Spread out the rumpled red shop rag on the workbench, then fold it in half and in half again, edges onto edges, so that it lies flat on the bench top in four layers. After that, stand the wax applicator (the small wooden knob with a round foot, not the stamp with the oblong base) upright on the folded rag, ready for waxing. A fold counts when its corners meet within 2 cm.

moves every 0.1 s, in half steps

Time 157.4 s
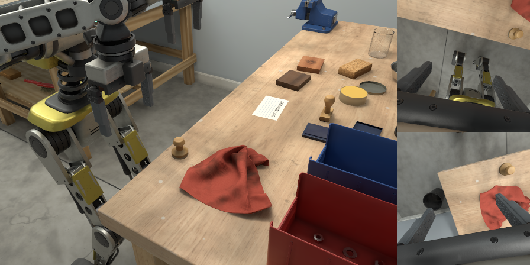C536 R463593391500600500555500584110e395549368 L487584477500600500446500416110e510542544

L500500500500500500488
L497516477
L493542445498500500488
L492558422496500499500
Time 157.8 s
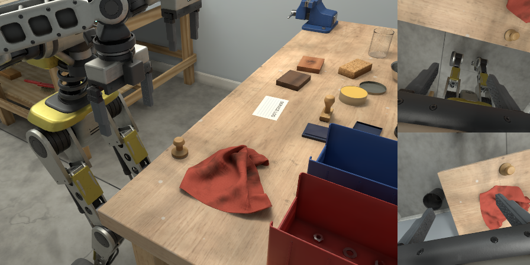C536 R463593391500600500555500584110e395549368 L487590469500600499446499416087e512542539

L491562416494500499488
L491562418e504514424
L491562418496500501488e500514425
L491562416494500501500e498522425
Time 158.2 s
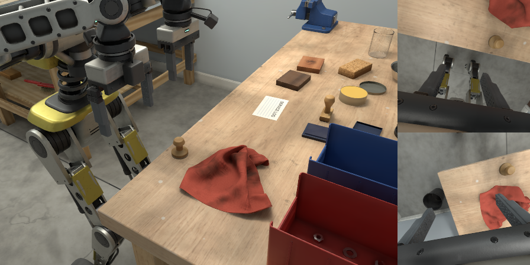C536 R463593391500600500555500584110e395549368 L485603451499600496446497416063e513546522

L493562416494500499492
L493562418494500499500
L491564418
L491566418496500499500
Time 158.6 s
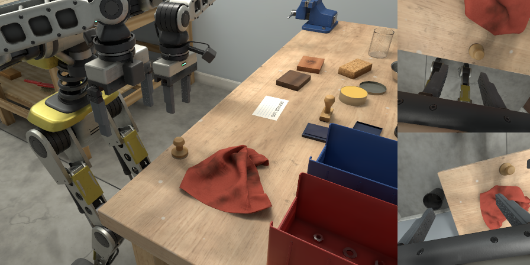C536 R463593391500600500555500584110e395549368 L483615436499600494446494416055e511553506

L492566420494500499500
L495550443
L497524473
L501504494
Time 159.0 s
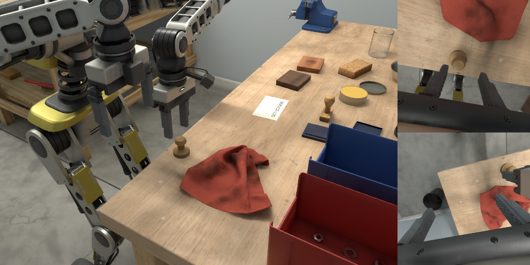C536 R463593391500600500555500584110e395549368 L482625424500600492446493416055e508559495

hold
hold
hold
L524524517
L544550532500500500495
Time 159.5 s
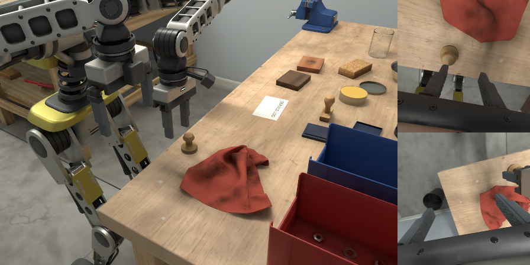C536 R463593391500600500555500584110e395549368 L482625424500600491446492416055e509560497

L537562527
L513556510
L500534500
L500512500
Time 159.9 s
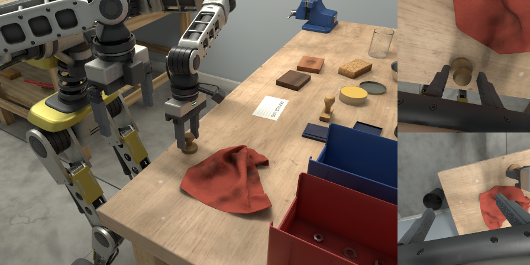C536 R463593391500600500555500584110e395549368 L488638429500600491446493416050e511566500

hold
L500500500500500500495
hold
L500500500500500502495
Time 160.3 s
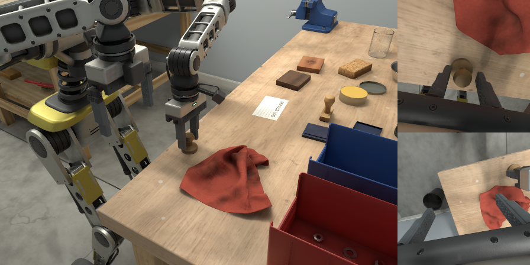C536 R463593391500600500555500584110e395549368 L488638429500600491446493416045e511566500

hold
L500498500500500500495
hold
L500500500500500500495
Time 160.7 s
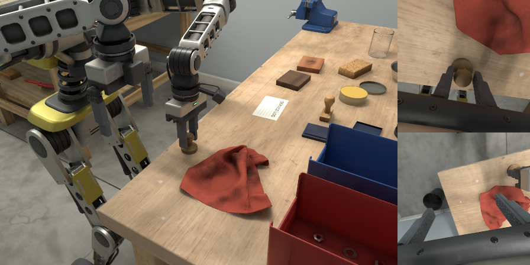C536 R463593391500600500555500584110e395549368 L488638429499600491446492416035e511566500

hold
L500500500500500500495
hold
hold
hold
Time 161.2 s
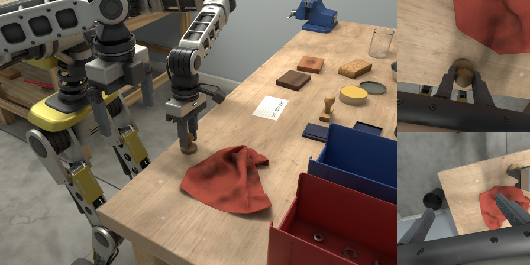C536 R463593391500600500555500584110e395549368 L488638429499600491446492416030e511566500

R514508498500514500500 L502474500
R529516494500528500497 L503450504
R537522493500534500500 L517450520500496500500e507464527
R539524493500534500500 L531466538502492500500
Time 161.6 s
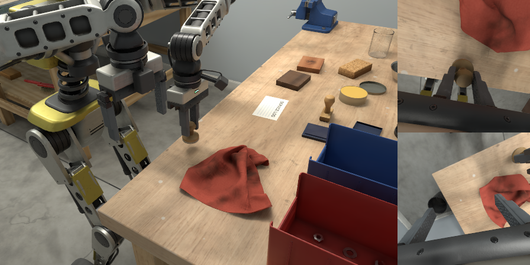C536 R469597389500600500570500571107e399549369 L491629432500600491447492415030e512561503

R539524493500534500500 L549482557502486500500
R540524491500534500497 L559494570500484500500
R540524491500534500500 L564500577500484500500
R539524493500532500500 L564500579500484500500
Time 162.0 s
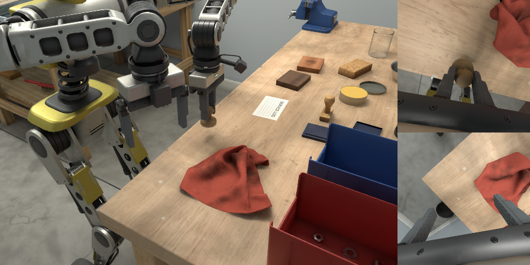C536 R477602388500600500586500551104e406550370 L503628447500600491457492410030e516560519

R540524491500532498500 L564500577502482500500
R540524491498534500497 L561502573502482500500
R541528491498534500500 L550510561500486500500
R543532492500532500500 L536522545500492500500e498506544
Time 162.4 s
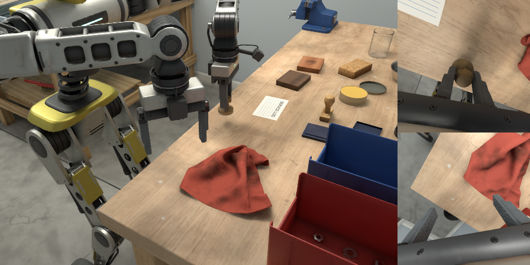C536 R485607386500600499595500531101e414552373 L514629460501600491467492406030e517561536

R541534491500532498500e534508515 L519534525500496500500
R537534493500532498500 L507536507
R531530494500530500500 L500534500
R525526495500526500497 L500526500
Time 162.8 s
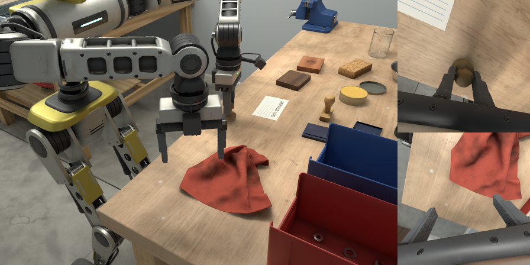C536 R494615384500600500600500505101e422555376 L517637463501600491469492405030e518564538

R515516496500516500497 L500514498
R504506499500506500497
hold
hold
hold
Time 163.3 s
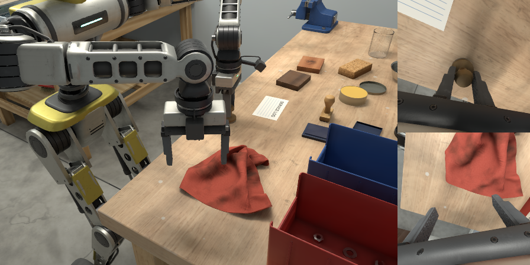C536 R495616384500600500600500500098e424556377 L517638463501600491469492405030e518564538

hold
L500500500500500500520
hold
hold
hold
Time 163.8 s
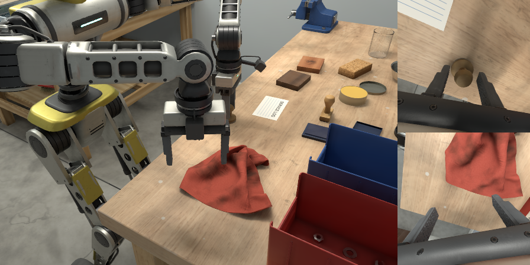C536 R495616384500600500600500500098e423556377 L517638463501600491469492405050e518564538

R506506499500506500500 L500490502
R517520496500520498500 L500470502
R525532495500528498497 L500454500500500498504
R527534493500532500500 L500450500
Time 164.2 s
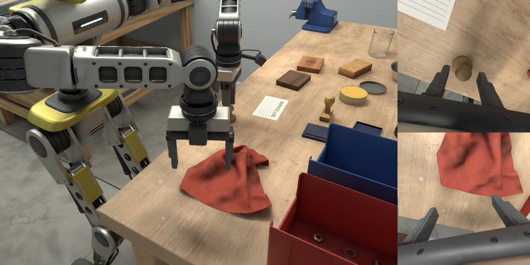C536 R498620384500600500599500488095e426558378 L517632463502600491469492405050e517562539

R527532493498530500500 L500454502500494500505
R521532495498528500500 L499460506500486500500
R517530496500528500500 L499464508500480500500
R514530498500526500500 L499466510500474500500
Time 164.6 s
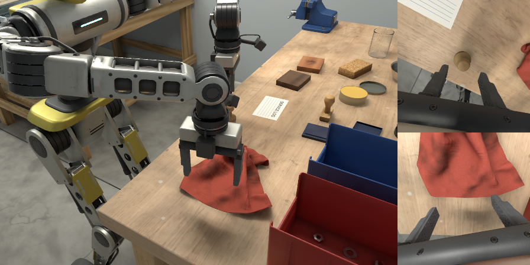C536 R503627382500600500594500467095e431562381 L516623465503600491477492403055e516558541

R512530498500524500500 L499470510500468500500
R510530497500524500500 L498470512500468500500
R508520497500518498500 L499476510500476502500
R504510501500508498500
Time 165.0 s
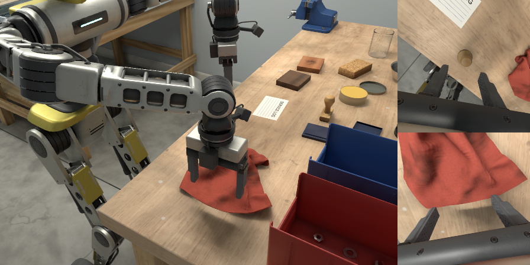C536 R505632382500600500588500452095e434566383 L516617467505600492497492400055e515556543

L500498500502496500500
hold
hold
R498528498500498502500
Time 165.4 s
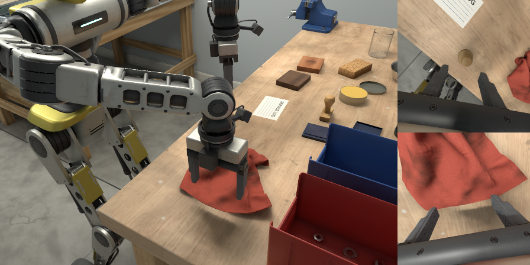C536 R505633382501600500587499451095e434566383 L516617467504600493501493400055e516555543

R498552498
R500542500 L500502500
hold
hold
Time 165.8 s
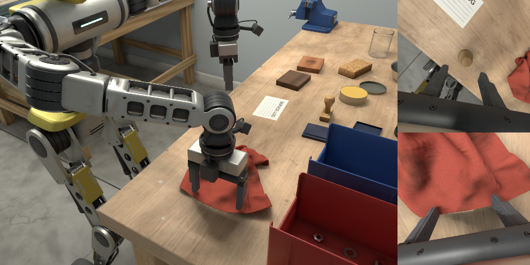C536 R505640382500600500587500452095e435570384 L516617467504600493500493400055e516555543

R498500500
hold
hold
R500504500
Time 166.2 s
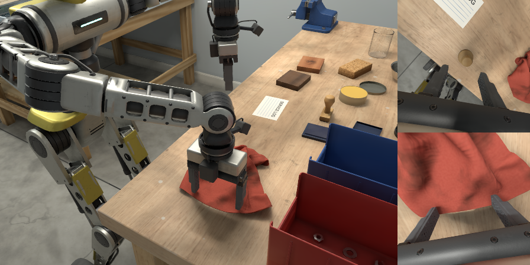C536 R505640382500600500587500452095e434570383 L516617467504600493500493400055e516555543

R502510500
R502512500
R500510500
R500510500
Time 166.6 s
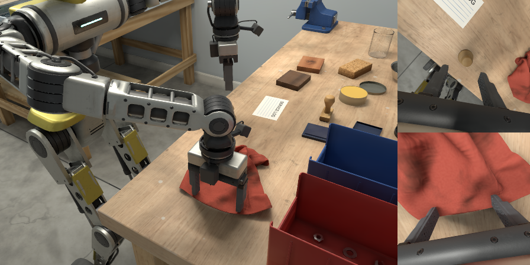C536 R505642382500600500587500452095e435571384 L516617467504600493500493400055e516555543

R500512500500500500497
R500512500500500500509
R498514500
R500500500
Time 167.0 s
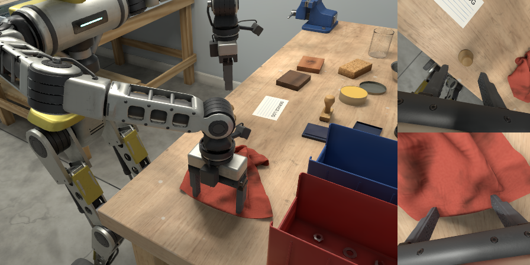C536 R505643382500600500587499451094e435571384 L516617467504600493500493400055e516555543

R498500500
hold
hold
hold
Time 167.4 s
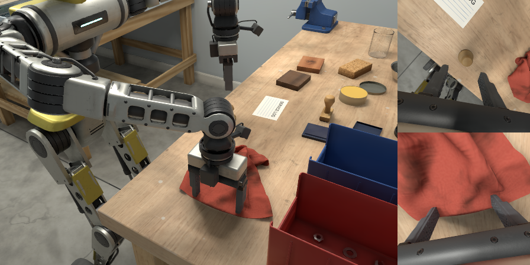C536 R505643382500600500587500452094e435571384 L516617467504600493500493400055e516555543

hold
R498504502
R500506502500496500500
R510506503498484502500
R520506505498470502500
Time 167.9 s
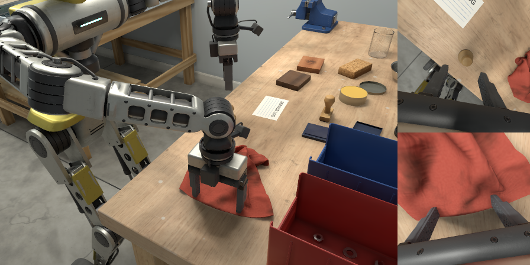C536 R506643382500600499590500456094e436572385 L516617467504600493500493400055e516555543

R525506507496462501500
R525506507496460501500
R525506509498460502500
R525506509498462500500
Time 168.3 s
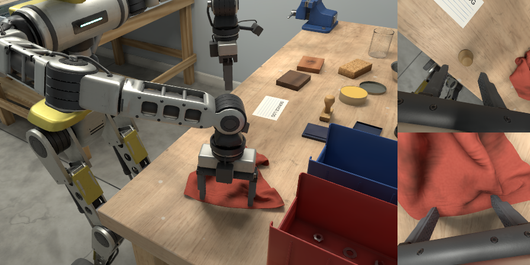C536 R510643383499600496598500479094e441573390 L516617467504600493500493400055e516555543

R522506513496462499500
R522506517496460501500
R523506523498460500500
R523506527498462500500
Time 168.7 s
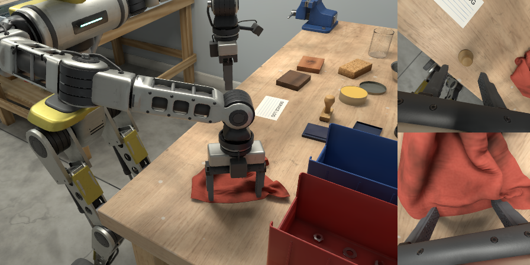C536 R515643386500600494600500507094e444575395 L516617467504600493500493400055e516555543

R520506531498462500500
R518506535498460500500
R509506536498460500500
R499506538498460500500
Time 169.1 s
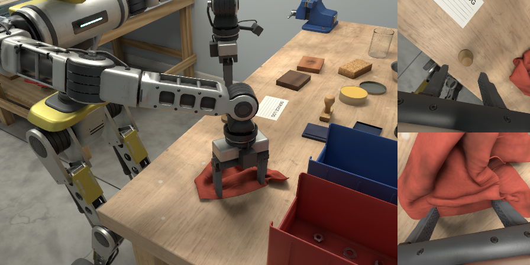C536 R519643393503600493593500538094e446575398 L516617467504600493500493400055e516555543

R482506544500462502500
R465508552503462504500
R444508557507462507500
R430508557507462507500
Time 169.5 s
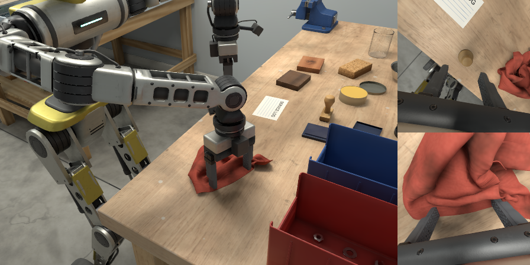C536 R512643403503600495579500561094e442572391 L516617467504600493500493400055e516555543

R422508554507466507500
R420508552505470507500e464482465
R421508546503476504500
R422506542503484504500
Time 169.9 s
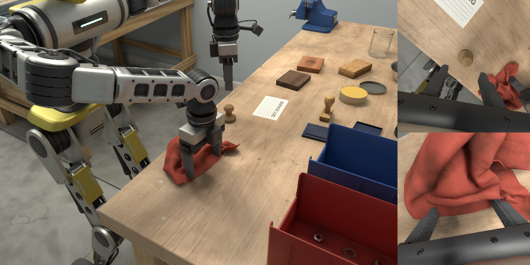C536 R496643414501600499564500577094e434568383 L516617467504600493500493400055e516556543

R422506538501488504500
R423508536502488502500
R421506536502488502500
R427506535500490502500
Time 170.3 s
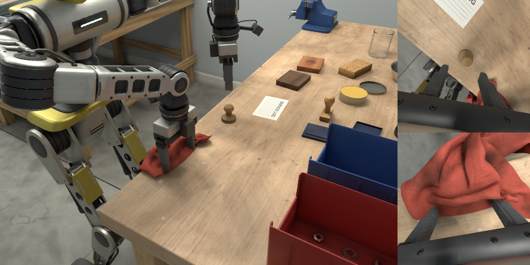C536 R480643421501600499556500583094e427565378 L516617467504600493500493400055e516555543

R459506519500494502500
R492506501
R509506491
R518506486
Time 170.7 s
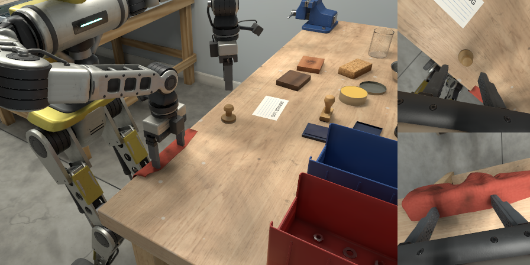C536 R476643423500600500554500584094e426565377 L516617467504600493500493400055e516555543

R542506471
R568508457e522508515
R580508448e529506522
R582506446e531514524
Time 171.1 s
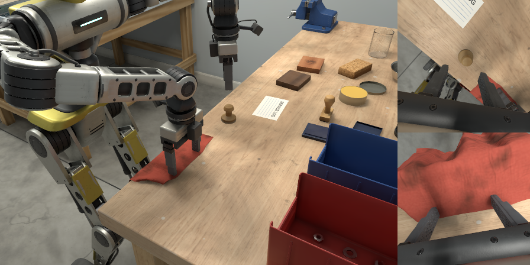C536 R486643417500600500554500584094e430566380 L516617467505600493500493400055e516555543

R582506446498500498500e533518527
R582508446
R580508448
R581508448
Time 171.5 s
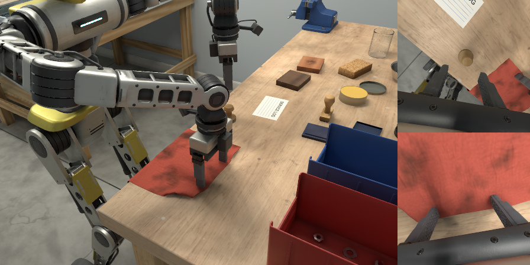C536 R505643404501600499554500584094e438570386 L516617467505600493500493400055e516555543

R577506450498500498500
R571506453497500496500
R564506458492500487500
R557504465485500478500
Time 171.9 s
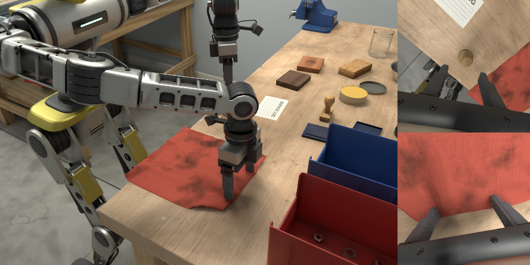C536 R520643395504600497554500584094e447575398 L516617467504600493500493400055e516555543

R537504477488500480500
R518506488
hold
R502506500
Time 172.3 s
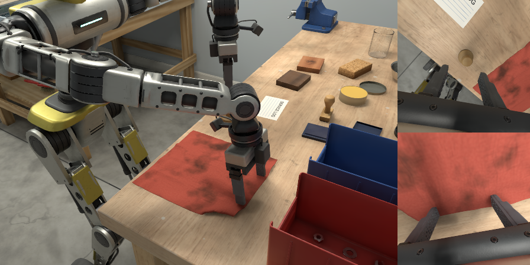C536 R525643391512599492554500584094e447576399 L516617467504600493500493400055e516555543

hold
R500504500500500500496
R496482497500508500500
R490452497500522500490
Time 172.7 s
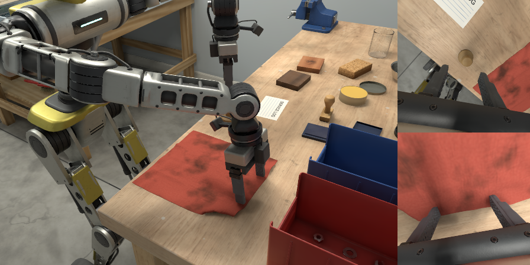C536 R525642391512599491556501583090e447575398 L516617467504600493500493400055e516555543

R485448492502544500491
R481468487504562501492
R482486483504572501500
R482488482504576503487
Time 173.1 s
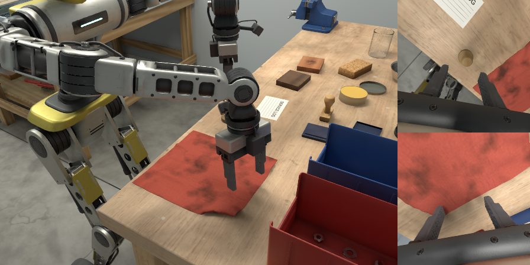C536 R521634389508599489585499553072e445570396 L516617467504600493500493400055e516555543

R484490484504576503500
R486494484504574501492
R488498482508574499500
R492500481515572494493
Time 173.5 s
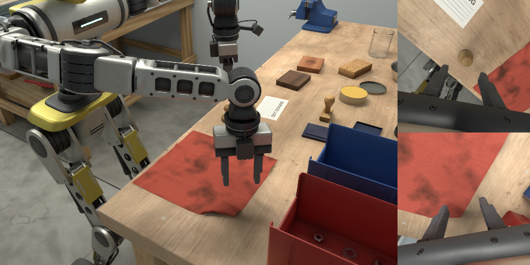C536 R518632386502599490600499507055e446569397 L516617467504600493500493400055e516555543

R498504482522570489500
R503506480524570487492
R507510481526568485500
R509510479526568485493
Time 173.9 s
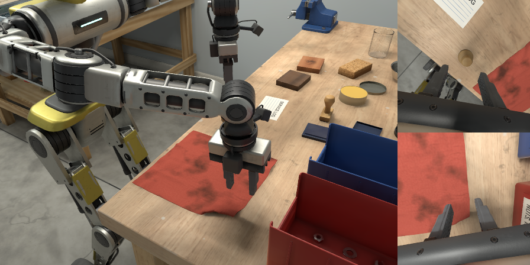C536 R518633381508600504589495454040e442572392 L516617467504600493500493400055e516555543

R509510477526568485500
R509510477526566485500
R506508485518546488500
hold
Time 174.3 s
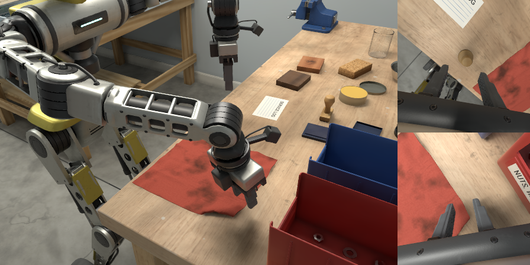C536 R520636376524596515555499416033e437575386 L516617467504600493500493400055e516555543

hold
R502520502502500502500
R500538502505500505500
R499540504
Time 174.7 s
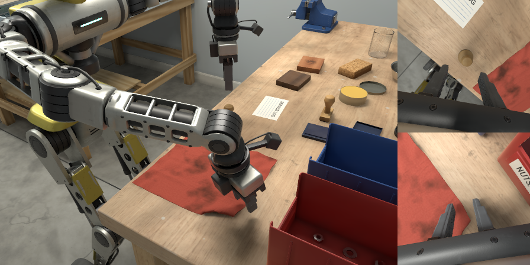C536 R520640377524596517553502415033e438577388 L516617467504600493500493400055e516555543

R502526502
R500514500
hold
R500506498500500500497
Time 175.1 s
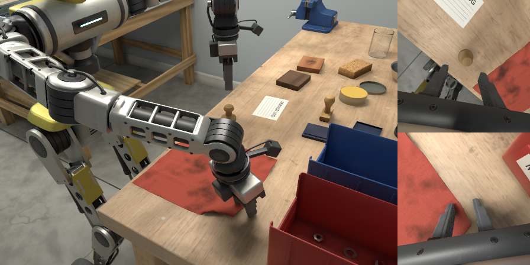C536 R520643377523596518553502416033e439579389 L516617467504600493500493400055e516555543

hold
R500506500498500500497
hold
R500506498500500500497
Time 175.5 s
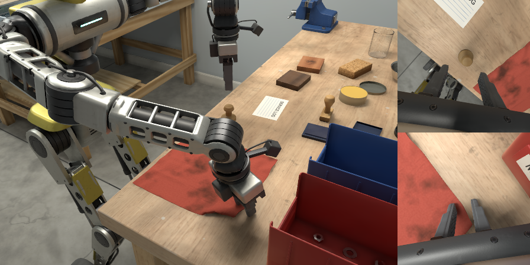C536 R520643377524596517553502415027e439579388 L516617467504600493500493400055e516555543

hold
R500506500500500500497
hold
R498506498498500502497
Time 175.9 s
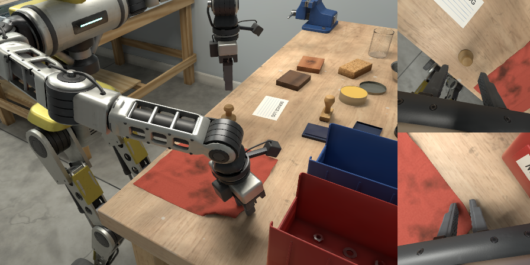C536 R520643377524595518553502415021e439579388 L516617467504600493500493400055e516555543

hold
R500506498500500500497
hold
R500506498500500500497
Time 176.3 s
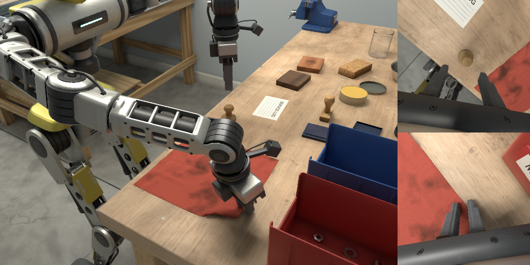C536 R520643377524595518553502415016e439579389 L516617467504600493500493400055e516555543

hold
R498506500498500502497
hold
R498506498500500500497
